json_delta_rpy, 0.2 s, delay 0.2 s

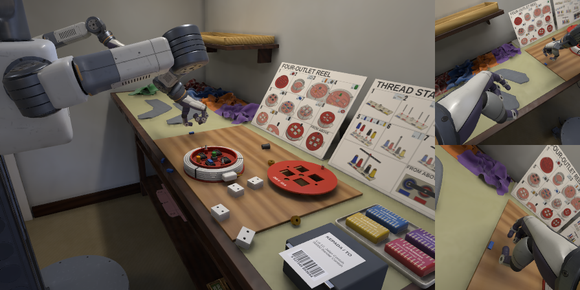R 570 -4 847, 3 -1 -100, 99 -12 3, 12, tips 18 28 106, 18 66 108, 7 44 74, -10 40 66, -21 39 59. L 422 360 1030, -10 -36 -93, -97 23 2, 27, tips 15 -14 124, 21 -77 125, 6 -34 76, -9 -32 67, -20 -34 61. Base. Camera 69 -959 1225, 49 78 -39, 85 -53 0

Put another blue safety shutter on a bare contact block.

{"right": {"position": {"x": -1.9, "y": 8.5, "z": -10.6}, "grip": 0.18, "thumb": {"thumb_x": -1.0, "thumb_y": -3.2, "thumb_z": 0.1}, "index": {"index_x": -1.0, "index_y": 3.9, "index_z": 0.0}}}
